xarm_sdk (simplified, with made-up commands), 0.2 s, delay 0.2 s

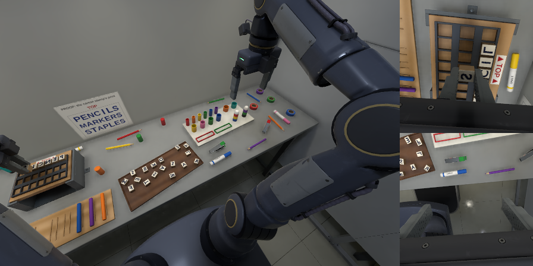R 336 -364 377, 0 0 -100, 0 -100 0, 110. L 564 417 153, -1 0 -100, 100 2 -1, 23. Base. Camera 41 -36 648, 58 -30 -76, -46 -89 0
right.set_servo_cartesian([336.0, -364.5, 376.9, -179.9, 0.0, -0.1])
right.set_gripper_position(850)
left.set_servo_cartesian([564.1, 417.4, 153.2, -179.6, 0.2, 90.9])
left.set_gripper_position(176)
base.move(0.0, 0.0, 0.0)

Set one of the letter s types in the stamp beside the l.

right.set_servo_cartesian([336.3, -363.9, 377.0, -179.9, 0.0, -0.1])
left.set_servo_cartesian([597.8, 472.0, 140.2, -180.2, 0.0, 90.4])
left.set_gripper_position(0)
base.move(-0.1, 0.1, 0.0)
